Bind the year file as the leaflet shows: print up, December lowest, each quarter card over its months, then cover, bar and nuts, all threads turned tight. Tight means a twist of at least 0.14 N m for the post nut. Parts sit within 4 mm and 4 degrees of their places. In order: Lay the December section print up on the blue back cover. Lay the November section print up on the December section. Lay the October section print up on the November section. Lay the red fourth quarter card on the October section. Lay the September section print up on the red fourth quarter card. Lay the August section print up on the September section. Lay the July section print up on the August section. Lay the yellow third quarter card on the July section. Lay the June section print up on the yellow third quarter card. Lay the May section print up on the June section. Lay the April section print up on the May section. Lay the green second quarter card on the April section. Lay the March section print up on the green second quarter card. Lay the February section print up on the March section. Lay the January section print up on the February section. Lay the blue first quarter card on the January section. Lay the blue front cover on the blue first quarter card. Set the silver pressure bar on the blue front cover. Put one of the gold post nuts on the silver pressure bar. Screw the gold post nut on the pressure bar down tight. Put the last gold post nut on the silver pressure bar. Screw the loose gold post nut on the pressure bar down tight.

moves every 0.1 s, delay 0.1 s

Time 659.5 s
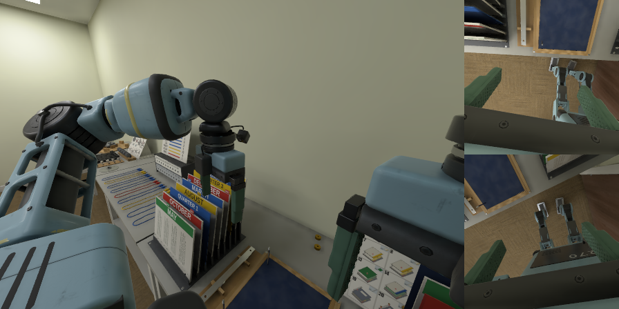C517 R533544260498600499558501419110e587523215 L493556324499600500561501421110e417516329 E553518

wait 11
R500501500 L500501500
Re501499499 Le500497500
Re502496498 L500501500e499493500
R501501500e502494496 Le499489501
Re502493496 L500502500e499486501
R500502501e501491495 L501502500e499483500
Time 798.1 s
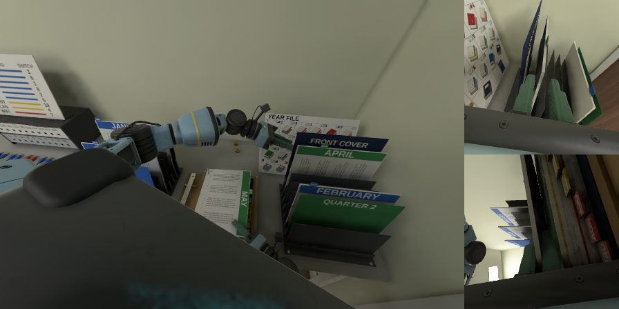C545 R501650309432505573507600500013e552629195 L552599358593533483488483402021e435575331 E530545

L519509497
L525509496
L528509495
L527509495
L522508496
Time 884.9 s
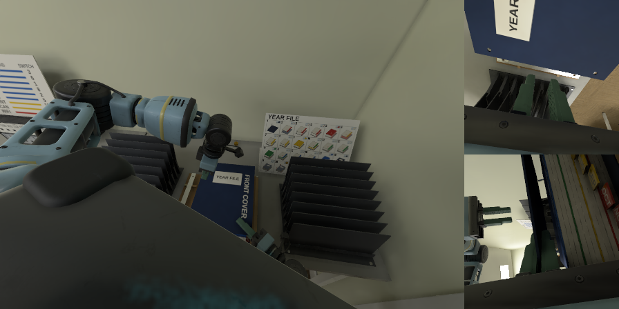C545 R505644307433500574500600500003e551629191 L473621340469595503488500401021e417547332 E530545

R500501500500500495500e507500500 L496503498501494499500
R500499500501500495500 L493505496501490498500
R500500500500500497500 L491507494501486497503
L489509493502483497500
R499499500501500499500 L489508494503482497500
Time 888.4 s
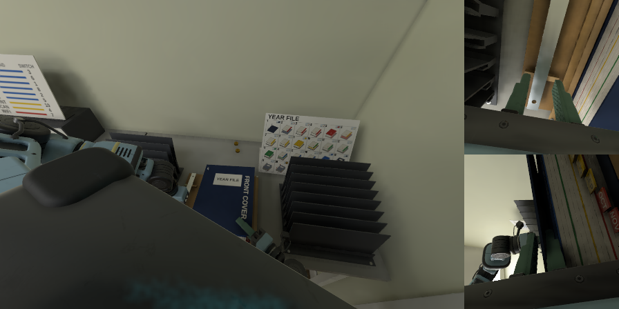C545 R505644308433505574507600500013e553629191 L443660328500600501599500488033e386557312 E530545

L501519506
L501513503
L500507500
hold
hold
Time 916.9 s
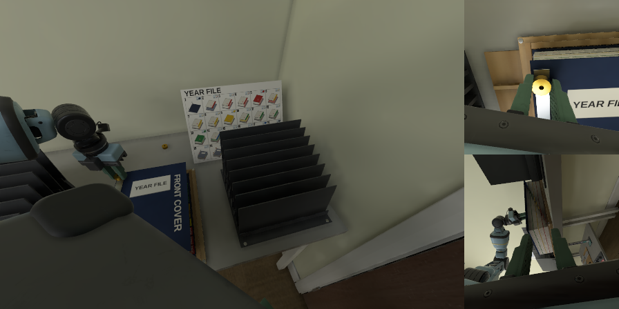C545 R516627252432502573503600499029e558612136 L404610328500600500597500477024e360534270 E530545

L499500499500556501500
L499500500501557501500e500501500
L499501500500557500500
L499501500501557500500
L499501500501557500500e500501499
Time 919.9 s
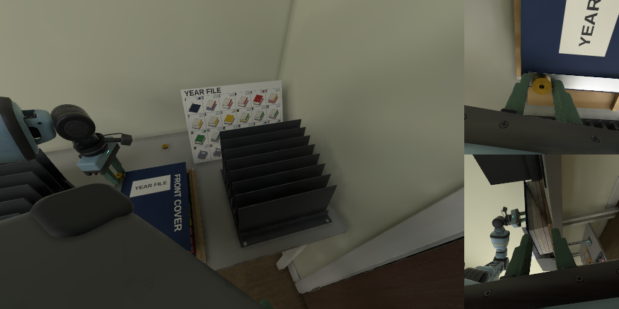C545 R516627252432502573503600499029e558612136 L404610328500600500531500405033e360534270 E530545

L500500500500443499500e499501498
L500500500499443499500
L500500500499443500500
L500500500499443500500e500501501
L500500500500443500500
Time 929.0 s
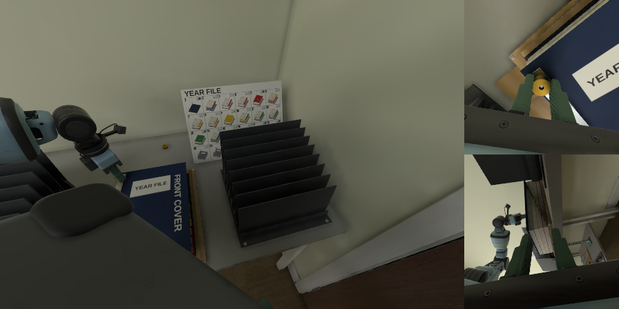C545 R516627252432502573503600499029e558612136 L404611328500600500566500425023e360534270 E530545

L499500500501557501500
L499500500501557501500e500499500
L499500500501557501500
L499500500502557501500e500501499
L499500500502556500500
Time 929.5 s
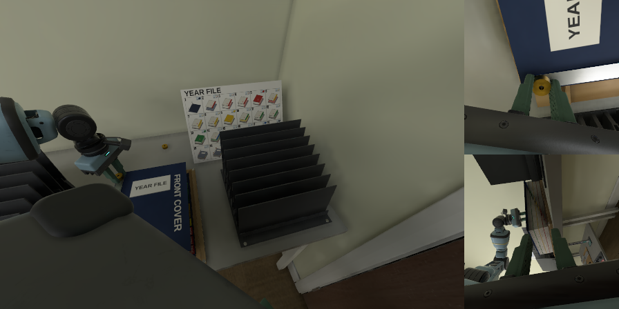C545 R516627252432502573503600499029e558612136 L404611328500600499466499406023e360534270 E530545

L499500501501557500500
L499500501501557500500e500499500
L499500501502557500500
L499500501502557500500e500501499
L499500501501557500500
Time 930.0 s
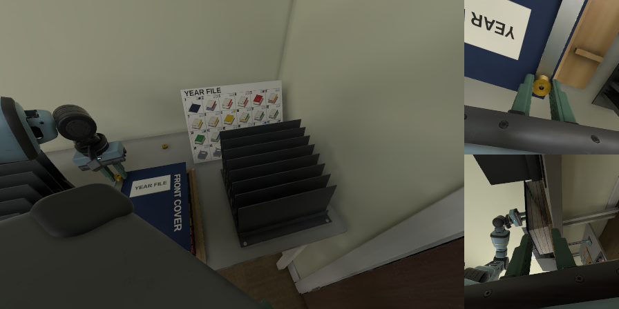C545 R516627252432502573503600499029e558612136 L404611328500600499401500485023e360534270 E530545

L499500501501546500500
L500500501501523500500
L500500501501507500500
hold
hold
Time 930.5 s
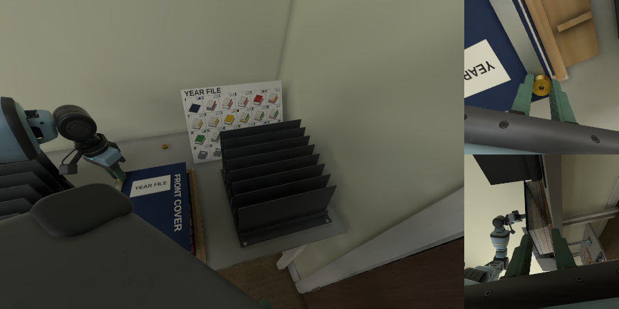C545 R516627252432502573503600499029e558612136 L404611328500600499407500537023e360534271 E530545

L500500501501499500510
hold
L500501500500500500500
hold
L500500499500489500500
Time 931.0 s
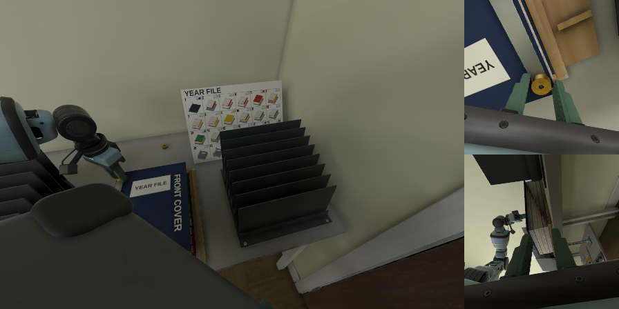C545 R516627252432502573503600499029e558612136 L404611328500600500407500537033e360534271 E530545

L500500500500467499500e499502498
L500500500500450499500
L500500500500444500500
L500500500499444500500e499501499
L500500500499443499500
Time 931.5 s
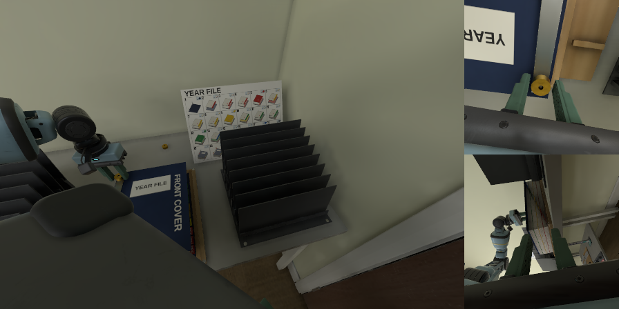C545 R516627252432502573503600499029e558612136 L404611328500600500407500464033e360534270 E530545

L500500500500443500500
L500500500499443500500e499501499
L501499501499444499500
L500500500500443500500
L500501499500443500500
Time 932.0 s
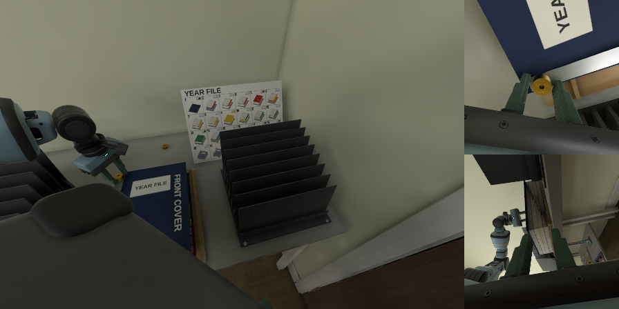C545 R516627252432502573503600499029e558612136 L404611329500600500487500401033e360534270 E530545

L500500500499443500500e500503501
L500499501499443499500
L500500501500443499500
L499500499500443500500
L500500499499443500500e499502499
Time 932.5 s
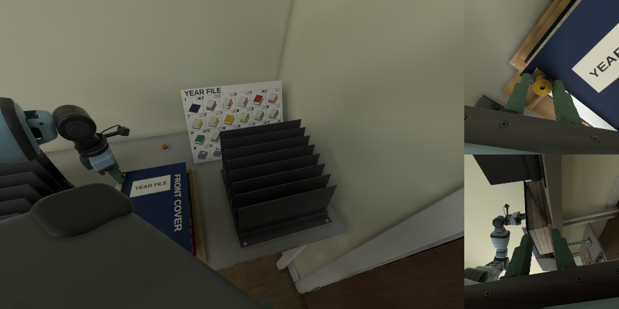C545 R516627252432502573503600499029e558612136 L404611328500600501581500441033e360534270 E530545

L500500500499444499500
L500500501500443499500
L500500500500443500500
L500500499499443500500e499503499
L500500500499443499500
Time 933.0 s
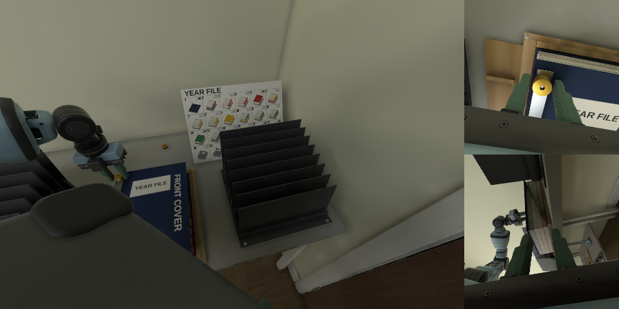C545 R516627252432502573503600499029e558612136 L404611328499600500591501542033e360534270 E530545

L500500501500443499500
L500500500500443500500
L501500500499444500500e500502501
L500500500499444499500
L500500500500450500467
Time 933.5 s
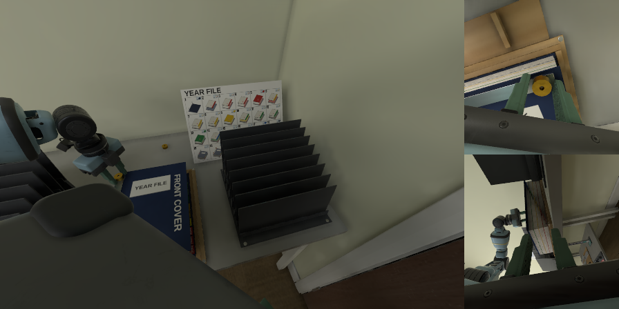C545 R516627252432502573503600499029e558612136 L404611328500600499507501600033e360535270 E530545

L500500500500471500500
hold
hold
L500500500500507500500
L500500500501529500500
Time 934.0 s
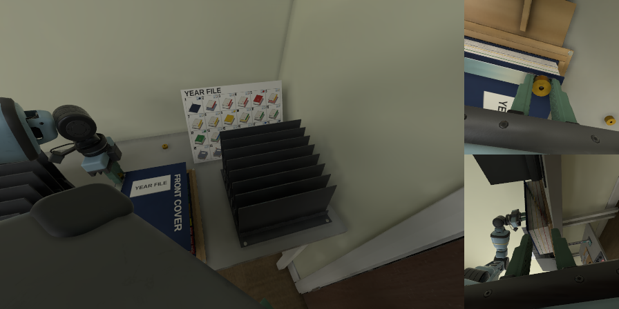C545 R516627252432502573503600499029e558612136 L404611328500600499472501596024e360534270 E530545

L500500500501548500500e501502501
L500500500500555501500
L500500500500557501500
L500500500500557500500e500501500
L500500500500557500500
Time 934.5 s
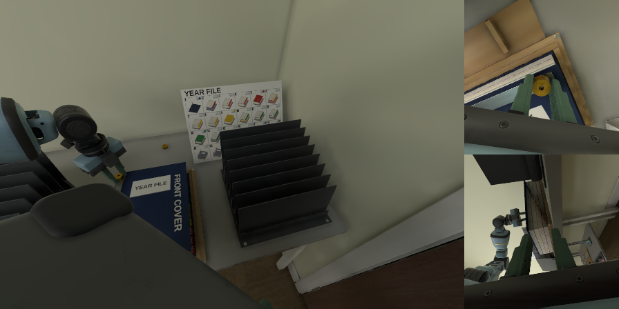C545 R516627252432502573503600499029e558612136 L404611328499600500559501581024e360534270 E530545

L500500499501557500500
L500500499501557500500e500500499
L500500500500557501500
L499500500500556501500
L499500500501556501500e499501498
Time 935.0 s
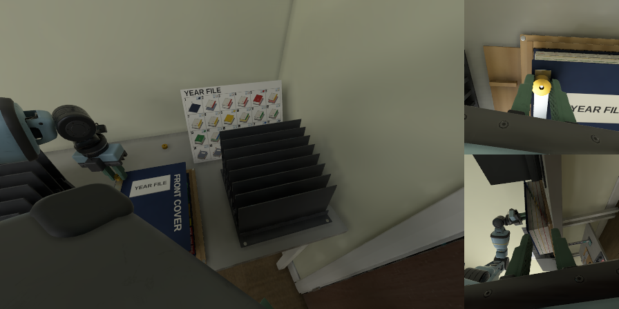C545 R516627252432502573503600499029e558612136 L404611328500600500599500487023e360534270 E530545

L499500500501557501500
L499500500501557501500
L499500500501557501500
L499500500501557501500e500501500
L499500500501557501500
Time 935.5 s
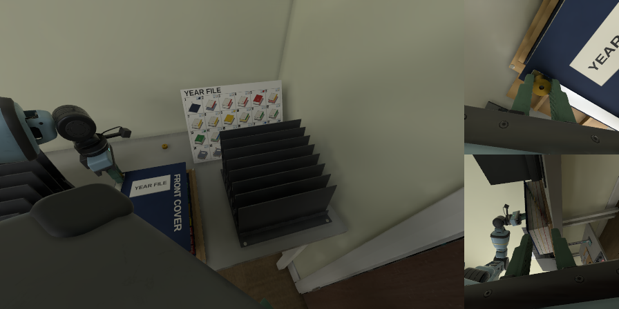C545 R516627252432502573503600499029e558612136 L404611328500600500537500407023e360534270 E530545

L499500500501557501500
L499500500501557500500e500500499
L499500500502557500500
L499500500502556500500
L499500500501557500500e500501500
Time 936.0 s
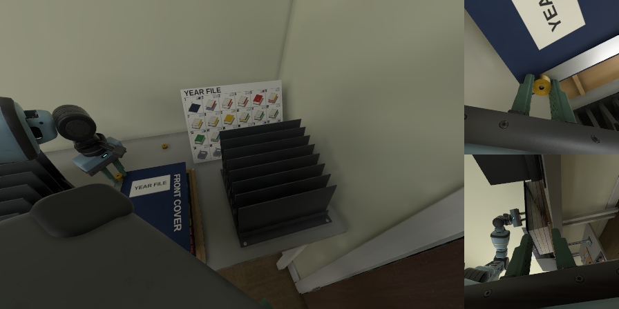C545 R516627252432502573503600499029e558612136 L404611328500600500436500423023e360533270 E530545

L499501500501557500500
L499501500501557500500
L499501500501557500500
L500501500501553500500e499502498
L500501500501533500500
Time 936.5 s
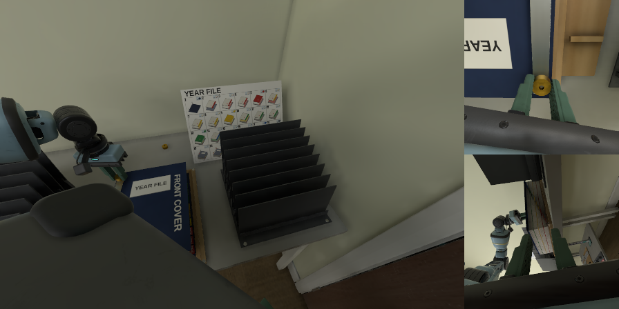C545 R516627252432502573503600499029e558612136 L404611328500600499402500518023e360534271 E530545

L500500500501512500500
hold
hold
L500500500500500500510
hold
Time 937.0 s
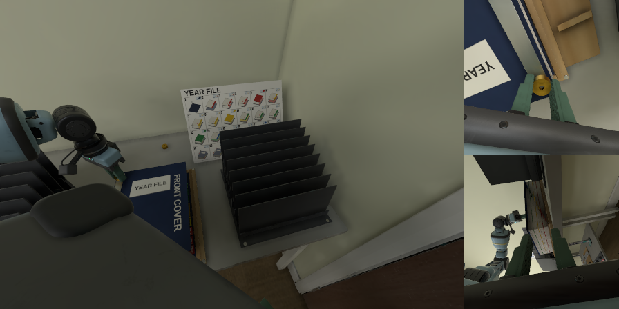C545 R516627252432502573503600499029e558612136 L404611328500600500407500537026e360534270 E530545

hold
hold
L500500500500496500500
L500500500500477500500
L500500501500456500500
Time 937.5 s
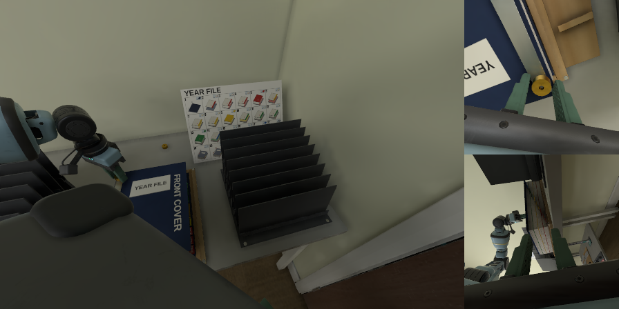C545 R516627252432502573503600499029e558612136 L404611328500600500403500524033e360534270 E530545

L500500501500447500500
L500500500500446499500e499502498
L500500499500445499500
L500500500499445500500
L500501500499446500500
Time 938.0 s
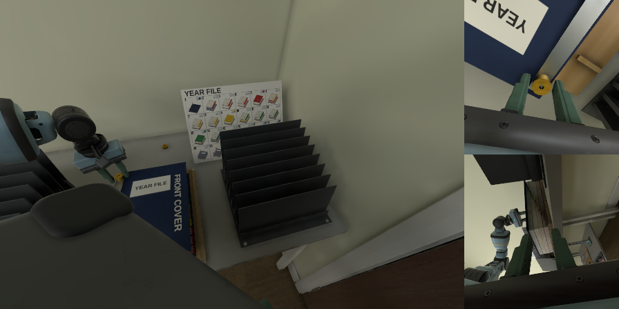C545 R516627252432502573503600500029e558612136 L404611328500600500429500430033e360534270 E530545

L500500500500445500500e500502500
L500500500500445500500
L500500500500445499500
L500500500499446499500
L500500500499445500500e500503501
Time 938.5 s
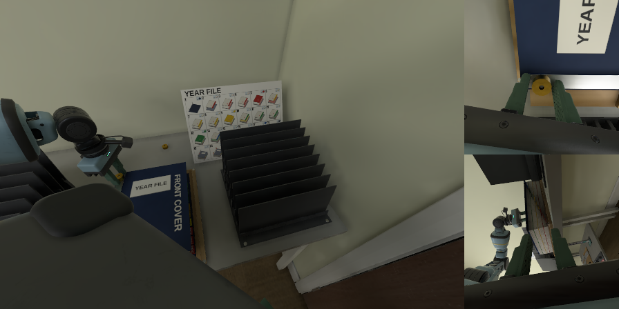C545 R516627252432502573503600499029e558612136 L404611328500600501523501403033e360534270 E530545

L500500500499445500500
L500500500500445500500
L499500500500446500500
L500500500500446499500e499502498
L500500500500445499500
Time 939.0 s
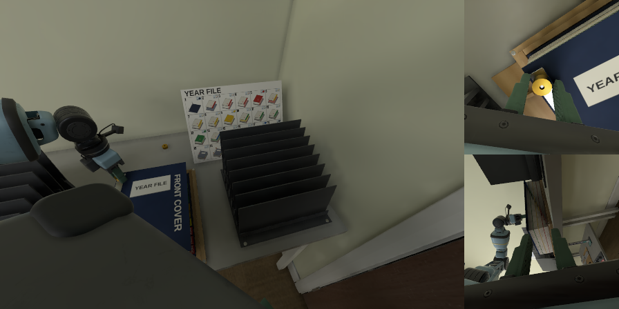C545 R516627252432502573503600499029e558612136 L404611328500600500595501470033e360534270 E530545

L500500500499445499500
L500500500499445500500
L500500500499446500500e499502499
L500500500500446500500
L500500500500445500500
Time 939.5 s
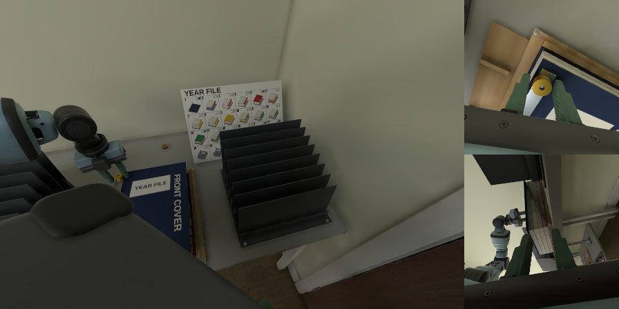C545 R516627252432502573503600499029e558612136 L404611328499600500575501566033e360534270 E530545

L500500500500445499500
L500500500500450499467e499502498
L500500500500468500500
hold
hold
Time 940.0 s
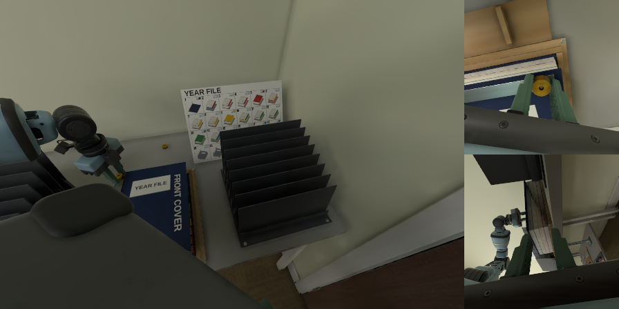C545 R516627252432502573503600499029e558612136 L404611328500600500515500599024e360535270 E530545

L500500500500504500500
L500500500500523500500
L500500500500543500500
L500500500500553500500
L500500500500555500500e499502499
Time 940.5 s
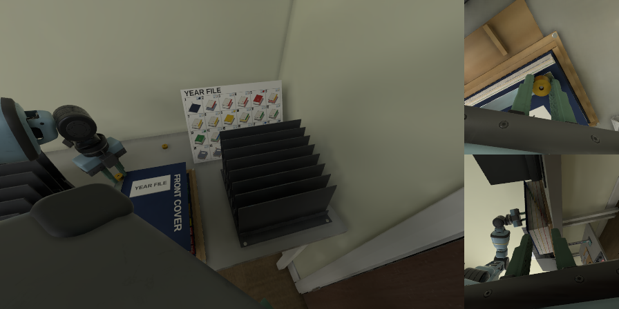C545 R516627252432502573503600499029e558612136 L404611328500600500564500577023e360534271 E530545

L500500500501555500500
L500500499501554500500
L500501499501555500500
L500501499501554501500e499501498
L499501499501554501500
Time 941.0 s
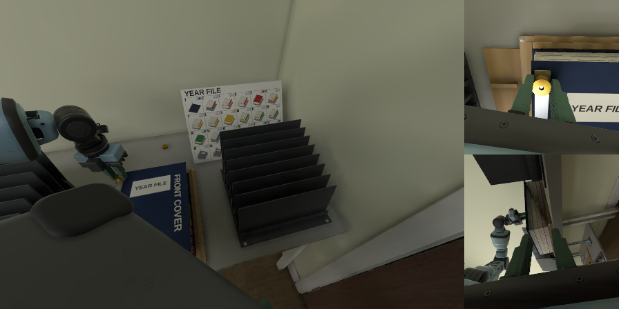C545 R516627252432502573503600499029e558612136 L404611328500600500599500486023e360534270 E530545

L499501499500555501500
L499501499500555501500
L499501499501555501500e500501499
L499501500501555501500
L499501500501554501500
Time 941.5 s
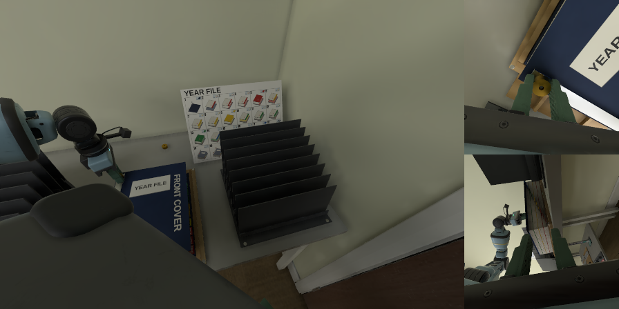C545 R516627252432502573503600499029e558612136 L404611328500600500538500407023e360534270 E530545

L499501500501554501500
L499501500501555501500e500501500
L499501500501555501500
L499501500501555500500
L500500500500495500500
